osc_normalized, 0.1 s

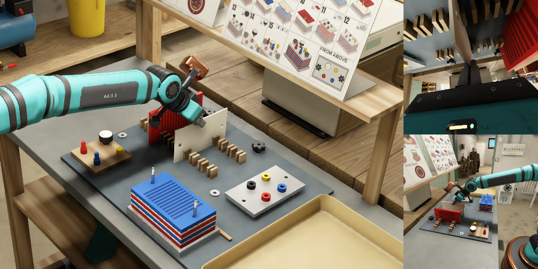R 815 -7 115, 64 -4 -76, 6 100 0, 3. Base. Camera -331 -1087 1146, 60 56 -56, 71 -71 5

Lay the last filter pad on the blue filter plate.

[0.001, 0.000, 0.049, 0.000, 0.000, 0.000, 1.00, 0.000, 0.000, 0.000]
